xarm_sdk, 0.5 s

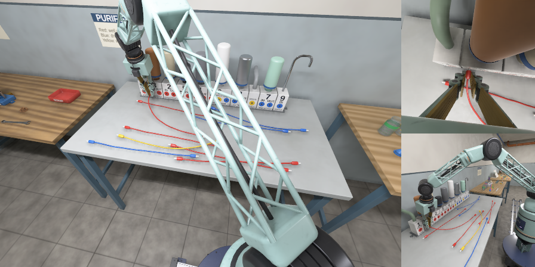R 1061 77 64, 19 -14 -97, -57 -82 1, 15. Base. Head -24 45. Camera 54 177 651, 65 -29 -70, -41 -91 0
arm.set_servo_cartesian([1060.9, 76.5, 63.9, 179.5, -13.9, -34.7])
arm.set_gripper_position(70)
base.move(0.0, 0.0, 0.0)
head.move(-23.9, 44.8)

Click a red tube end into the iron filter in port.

arm.set_servo_cartesian([1076.5, 65.4, 63.5, 180.0, -16.4, -34.8])
arm.set_gripper_position(2)
